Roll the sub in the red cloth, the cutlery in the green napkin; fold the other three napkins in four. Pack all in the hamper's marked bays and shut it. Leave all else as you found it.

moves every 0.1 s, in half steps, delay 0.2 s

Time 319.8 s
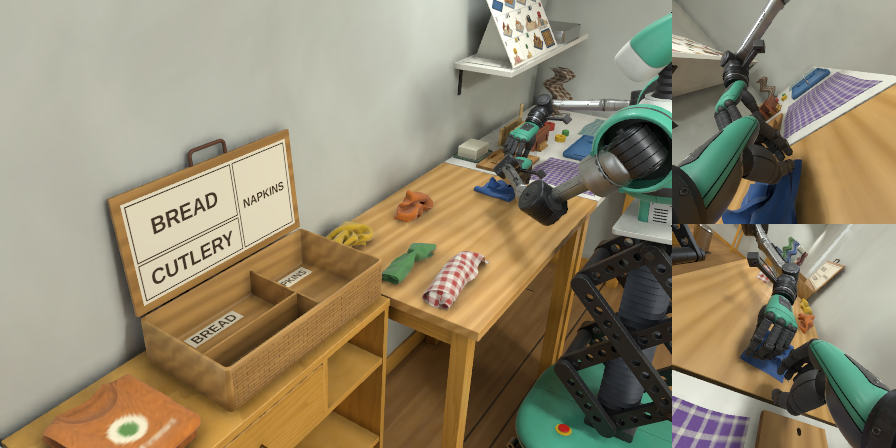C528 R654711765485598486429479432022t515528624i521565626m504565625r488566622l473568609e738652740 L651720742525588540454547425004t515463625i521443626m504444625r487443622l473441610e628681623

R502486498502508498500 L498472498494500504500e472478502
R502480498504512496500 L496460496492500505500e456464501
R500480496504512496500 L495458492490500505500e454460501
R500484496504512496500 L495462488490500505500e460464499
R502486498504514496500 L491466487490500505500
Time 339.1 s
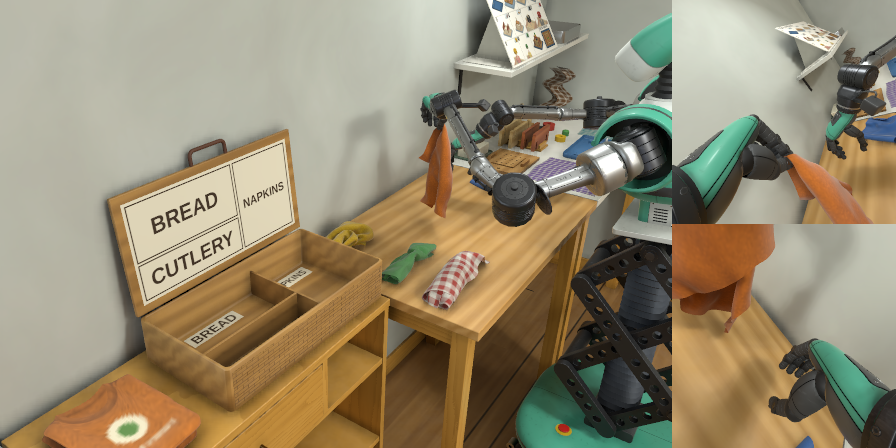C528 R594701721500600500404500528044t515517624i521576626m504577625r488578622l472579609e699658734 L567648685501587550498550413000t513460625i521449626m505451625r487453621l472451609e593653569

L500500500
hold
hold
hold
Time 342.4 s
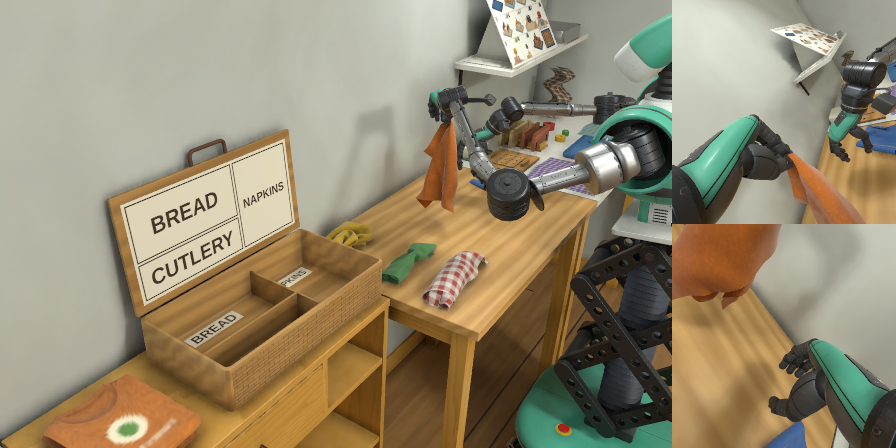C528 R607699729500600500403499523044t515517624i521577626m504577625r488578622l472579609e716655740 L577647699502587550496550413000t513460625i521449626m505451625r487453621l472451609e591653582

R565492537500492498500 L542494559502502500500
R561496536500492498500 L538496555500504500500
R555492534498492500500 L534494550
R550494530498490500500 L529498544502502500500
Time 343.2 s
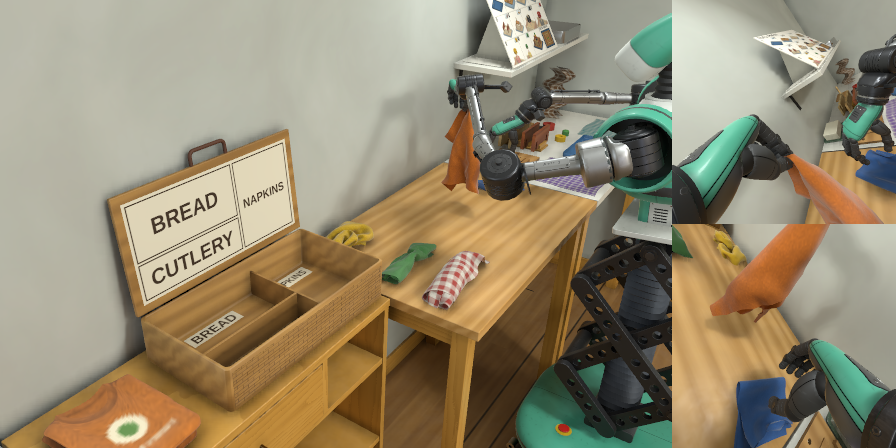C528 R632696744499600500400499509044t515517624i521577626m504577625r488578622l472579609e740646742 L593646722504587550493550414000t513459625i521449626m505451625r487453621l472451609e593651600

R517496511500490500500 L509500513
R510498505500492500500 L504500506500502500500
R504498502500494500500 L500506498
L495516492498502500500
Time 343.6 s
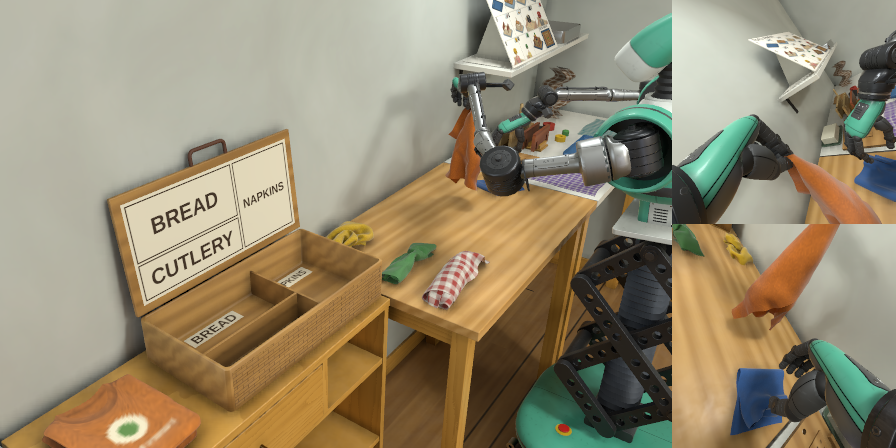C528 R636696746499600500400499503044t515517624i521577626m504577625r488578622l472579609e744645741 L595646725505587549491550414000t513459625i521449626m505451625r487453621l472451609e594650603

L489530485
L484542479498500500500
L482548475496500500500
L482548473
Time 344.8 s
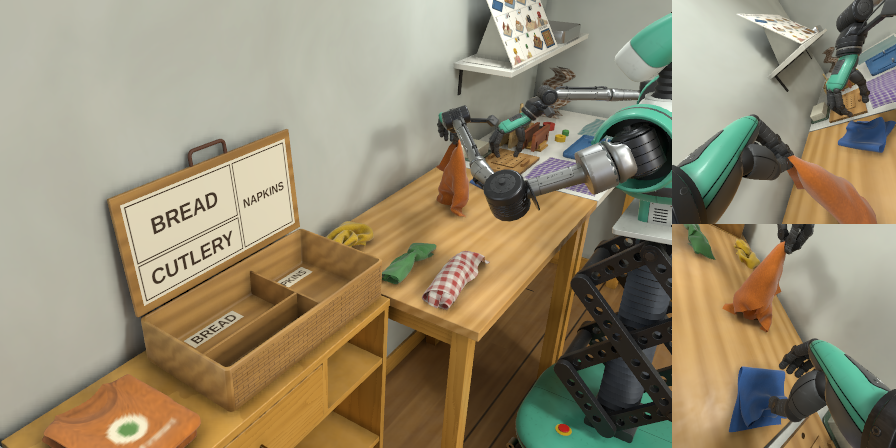C528 R636696745500600500400500497044t515517624i521577626m504577625r488578622l472579609e743645741 L582672707505590544489545411000t513459625i521449626m505450625r487453621l472451609e595661585

R496500494500496500500 L462552447498502500500
R496500494500494500500 L462552449496502500500
R495500492500492500500 L464550450
R493500490500492500500 L464550452
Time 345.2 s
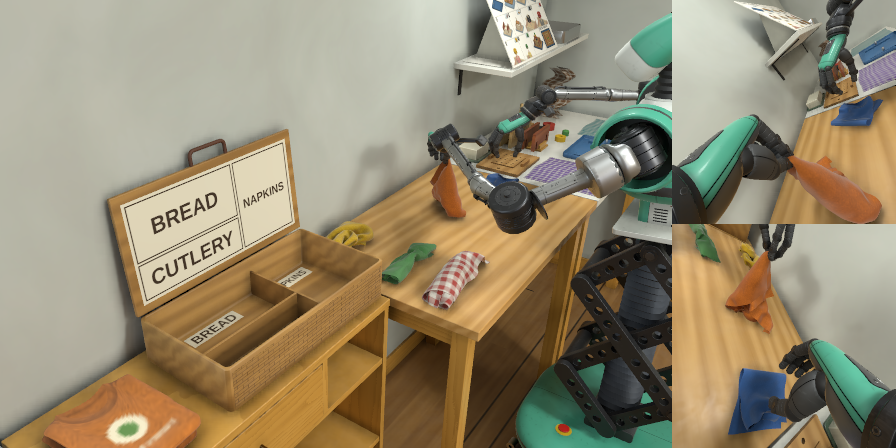C528 R635696744500600500400500494044t515517624i521577626m504577625r488578622l472579609e742646741 L574683696506590543488543411000t513459625i521449626m505450625r487453621l472451609e597665577

R491502491502492500500 L467548454496500500500e506504473
R491502489500490500500 L467548454
R489502487500490500500 L467546454496500500500
R487504485500490500500 L466548452t504479492
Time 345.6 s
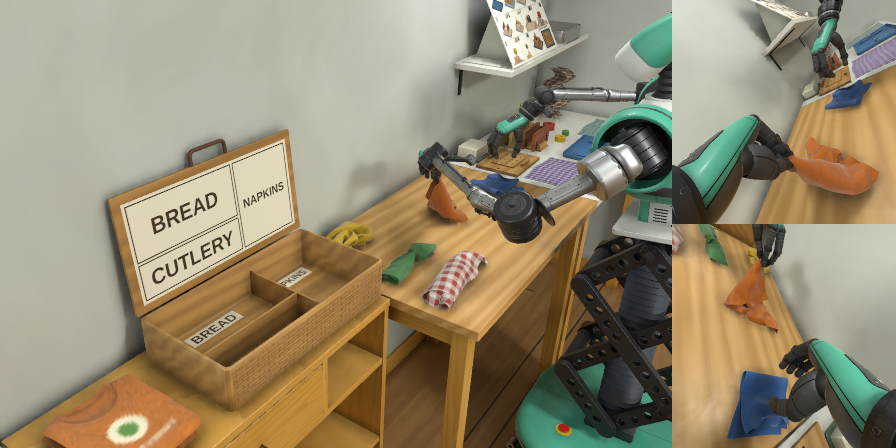C528 R634696743500600500401500488044t515517624i521577626m504577625r488578622l472579609e740647742 L566694686506591540487541410000t513459625i521449626m505450625r487453621l472451609e598666572

R485506483500490500500 L467546454496500502500
R485506483500490500500 L467546454
R485506483500492500500 L467544456496500500500
R485506483500492500500 L469542458
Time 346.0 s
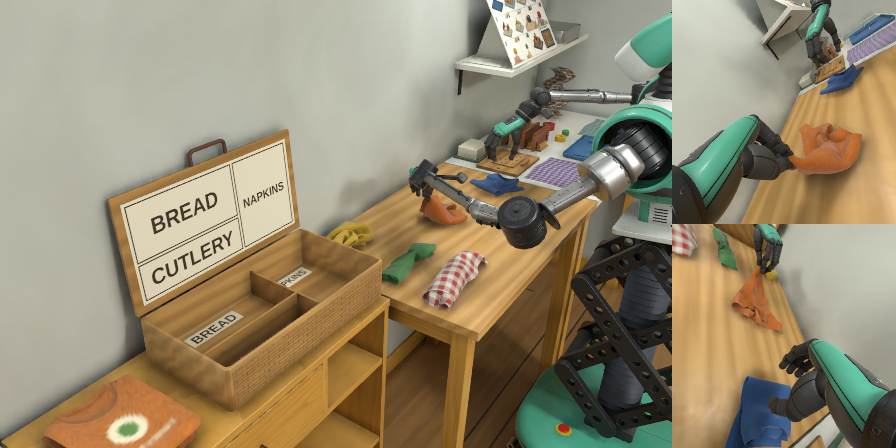C528 R630697739500600500402500480044t515517624i521577626m504577625r488578622l472579609e736648742 L558705675505592538487539409000t513459625i521449626m505450625r487453621l472451609e600668569

R489504489 L480526473
hold
hold
R502498500
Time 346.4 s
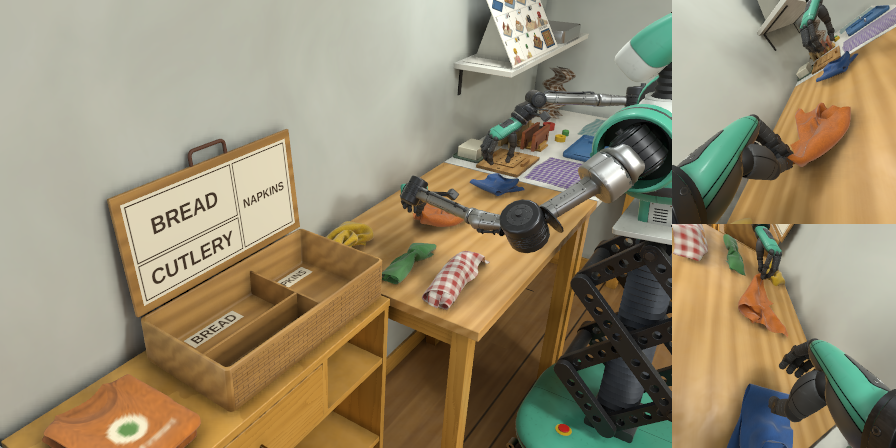C528 R628698737500600500403500476044t515517624i521577626m504577625r488578622l472579609e734650742 L554711669506593537487538408000t513459625i521449626m505450625r487453621l472451609e601670568

L500500500
hold
R490502497500502500500 L500504498496500500500
R473506490500506500500 L500512496490498501500
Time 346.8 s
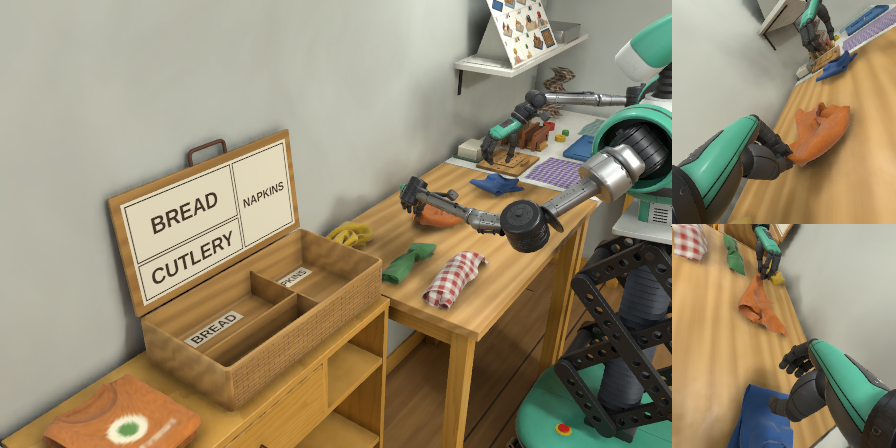C528 R628698737500600500403500476044t515517624i521577626m504577625r488578622l472579609e734650742 L554711669505593537487537408000t513459625i521449626m505450625r487453621l472451609e601669568

R459510483500510500500e462508501 L500520494486498503500
R453512483500514500500 L498524494484498503500
R453510483500514500500 L498522494484496501500
R455508483500512500500 L500522494484496501500
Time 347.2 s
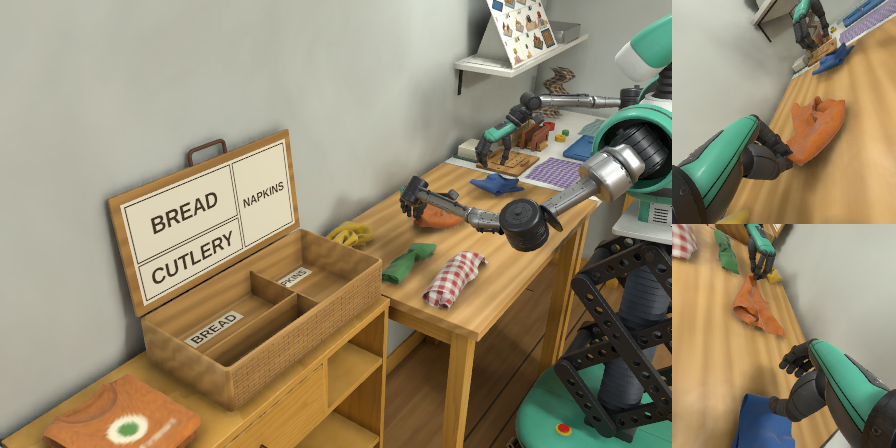C528 R621700734500600500401500483044t515517624i521577626m504577625r488578622l472579609e727651742 L554715668504596529488529405000t513459625i521449626m505450625r487453621l472451609e600669569

R465506485500510502500 L500516494488498503500e494488500
hold
hold
R502500500 L502500500
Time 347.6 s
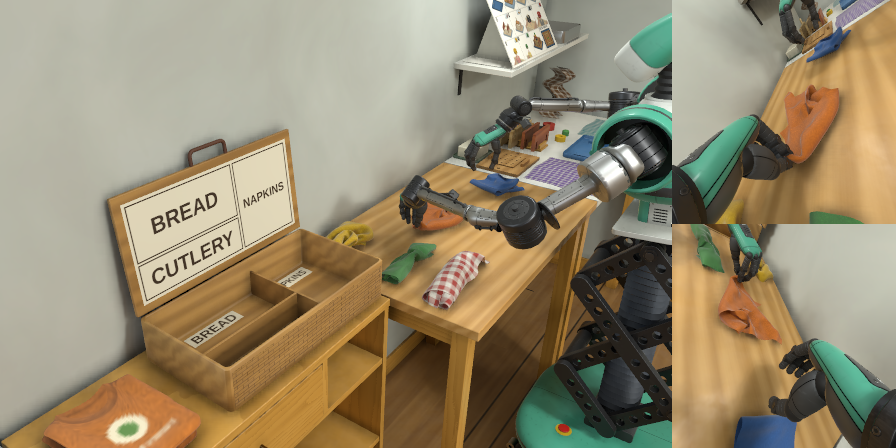C528 R613702732500600500401500490044t515517624i521577626m504577625r488578622l472579609e721654741 L553718667502598521489521403000t513459625i521449626m505450625r487453621l472451609e599667569

hold
hold
R486502495500504500500t500502500i500499500r500498500l500499500 L500500498498498500500t504480492i499512495m500505498
R471504492500510500500t500501500m500499500 Lt503488495i500505498m499499499r500495501l499495501
R463506489500512500500t500501500 L498498498498498500500t502504499i501490501m499488500r500489501l499488501
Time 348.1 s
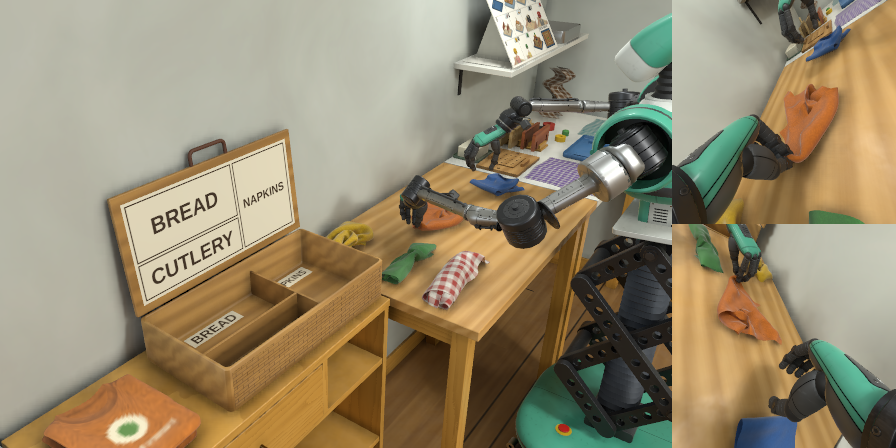C528 R613702732499600500400499490044t515517624i521576626m504577625r488578622l472579609e720654740 L554718667502598521489521403000t513459625i521449626m505450625r487453621l472451609e599667569

R461508489500512500500m500499500 L498498500498498500500t502515500i500483500m500483501r500480501l500480501
R459510487500510500500 L500498500498498500500t502518500i500483500m500486500r500486500l501485500
R457510489500510500500 L500498500498498500500t500513500i500489499m500491500r501492499
R455512489502512500500 L500496500498498500500t500505500r501495499l501496499
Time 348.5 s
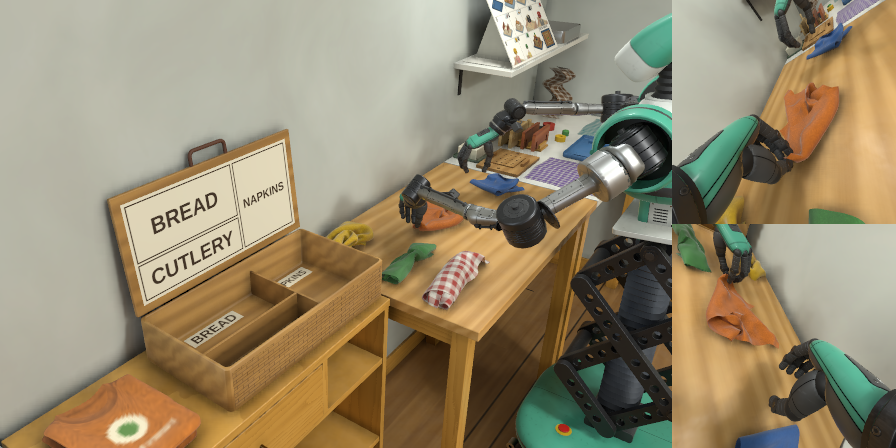C528 R606704730500600500400500498042t515518624i521576626m504576625r488576622l472578609e712656738 L553718667502598519491519402016t515468624i521438626m504437626r487437622l472435610e599666569

R455512489502512500500 L500496500498498500500t500501500i500499500r500496500
R453514489500512500500 L500496500498498500500
R451514490500512502500 L500494500498496500500l500499500
R443518488500514502500 L500480502494492500500
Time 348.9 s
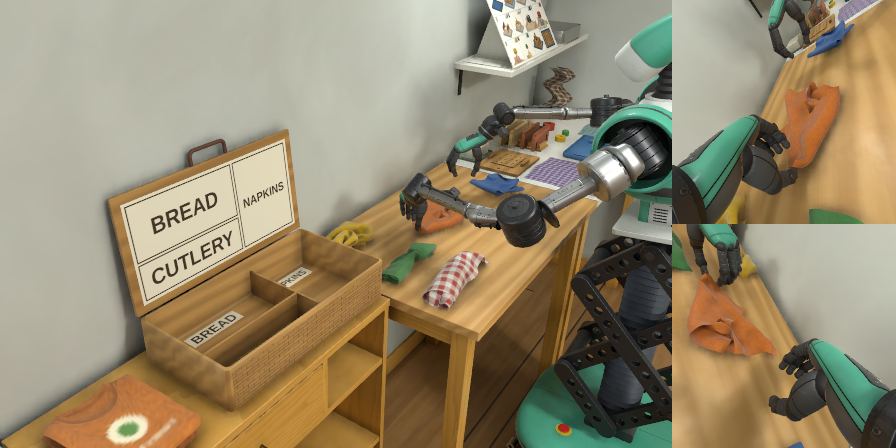C528 R596707728500600500400500507042t515518624i521576626m504576625r488576622l472578609e702658735 L553718666501598518492518402031t515476624i521430625m504431625r488430622l473429609e599666569

R439520486500518502500 L496464506490486501500
R441522488500520500500 L493454511488482499500
R449522492502518500500 L491458513488480499500
R464518495502512502500 L493474517490476499500
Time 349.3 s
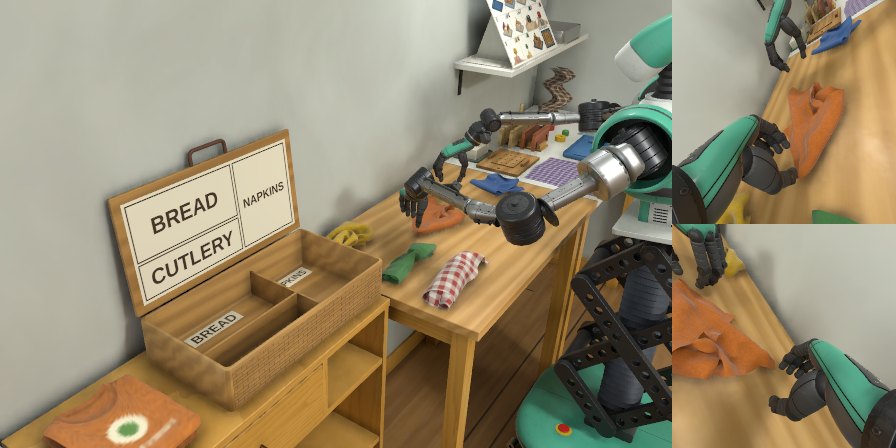C528 R584711725500600499402500518042t515518624i521576626m504576625r488576622l472578609e690660728 L553713667500599513500513401030t515476624i521430626m504431625r487430622l473428609e597663568

R476514496500506502500 L495490520494472498500
R484512499 L498498526496470498500
R488510499500502500500 L500502530494470498500
R490510499 L503506538494470498500
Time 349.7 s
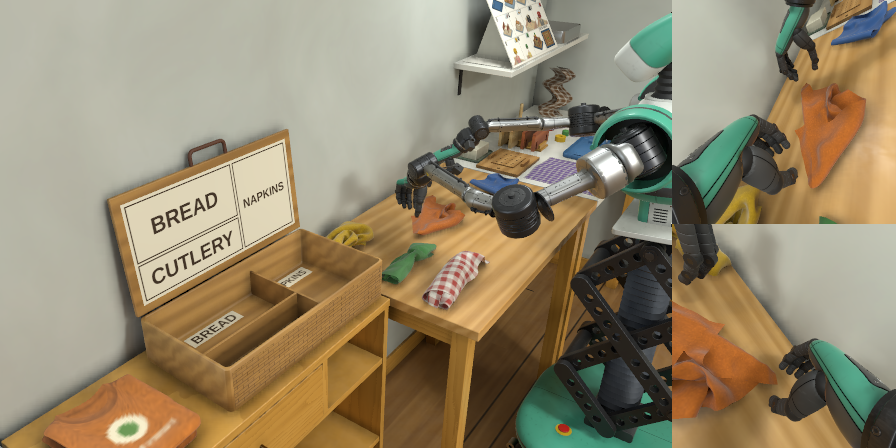C528 R577715724500600500403500525042t515518624i521576626m504576625r488576622l472578609e684660723 L551708671500600507518507402030t515476624i521430626m504431625r487430622l473428609e595661571

R492508501500504500500 L503510542494470500500
R494506500 L504514548494470500500
L506516548494472498500
L504510532498482500500
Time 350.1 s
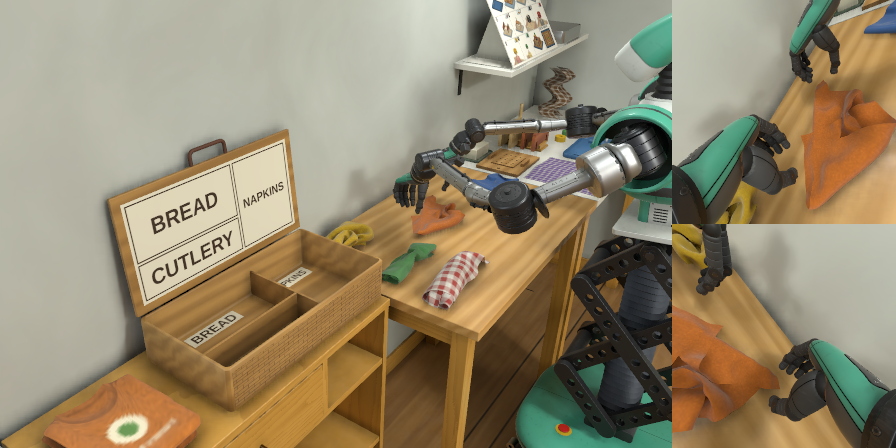C528 R575717724500600500404500527042t515518624i521576626m504576625r488576622l472578609e682660721 L551710679499600502539502408030t515476624i521430626m504431625r487430622l473428609e595662579

R500500498
hold
R500498498
hold
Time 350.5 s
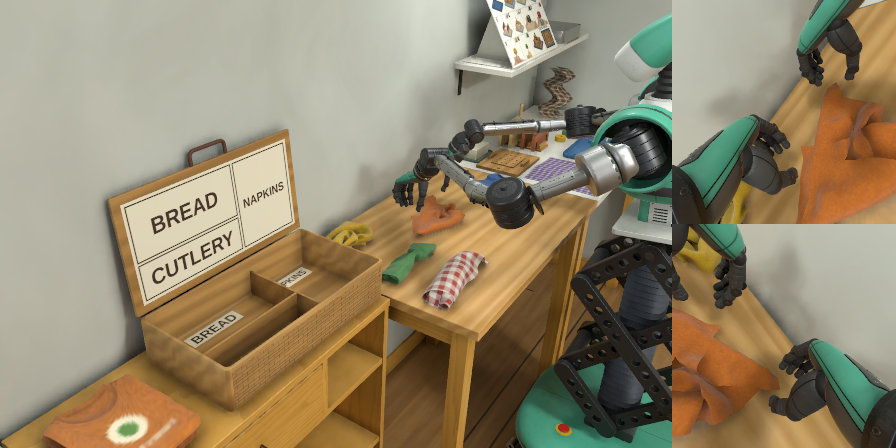C528 R575717724500600500404500527042t515518624i521576626m504576625r488576622l472578609e682661721 L552712684500600501549501413030t515476624i521430626m504431625r487430622l473428609e595663583

hold
R500498502
R500498502 L502500500
hold
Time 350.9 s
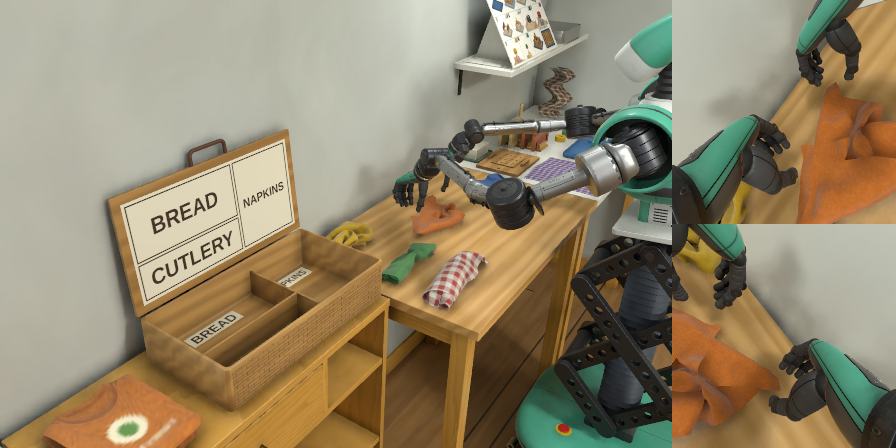C528 R575717724500600500404500527042t515518624i521576626m504576625r488576622l472578609e682661721 L552712684500600501548501412030t515476624i521430626m504431625r487430622l473428609e595663583

L500500500498500498500
L500500500
L500500500500500500500
R500500500 L502502504500508500500t500503500i500497500m500497500r500497500l500496500
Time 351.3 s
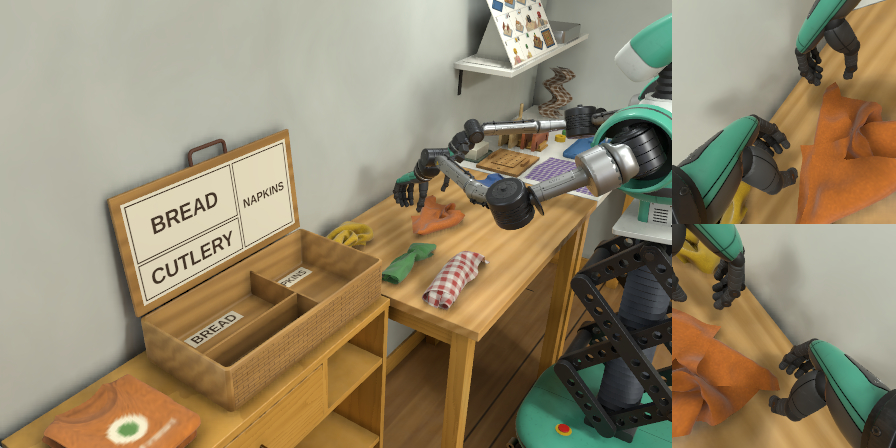C528 R575717724500600500404500527042t515518624i521576626m504576625r488576622l472578609e682660721 L552712684500600500548500412030t515476624i521430626m504431625r487430622l473428609e595662584

R498504502502498502500 L503506510500522500500
R496506504502496502500 L501512514500532500500
R496508504500494502500 L501514514500536500500r500499500
R496508502500494500500 L503514514500536500500
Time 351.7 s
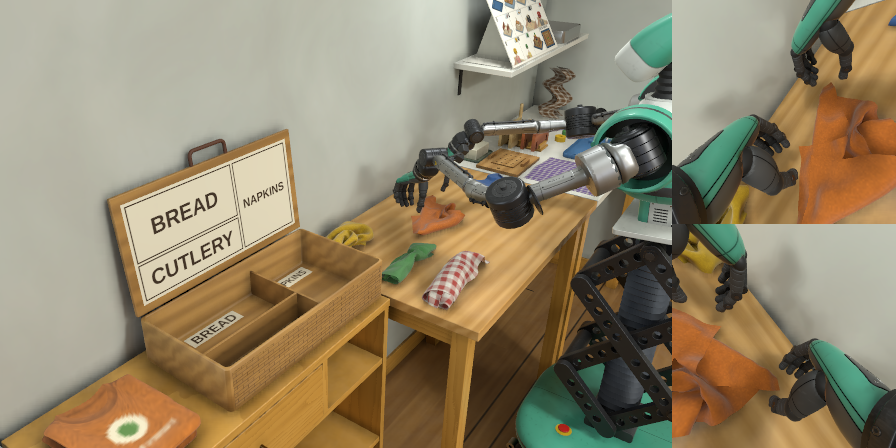C528 R574717725500600500404499526042t515518624i521576626m504576625r488576622l472578609e682661721 L552713685500600500539500408035t515478624i521428626m504428625r487427622l473425609e596663586

R496510502500494500500 L503514514500536500500
R496510502500494502500 L501514510500536500500
R498510500500494502500 L501516508500536500500
R500512502 L500518504500528500500
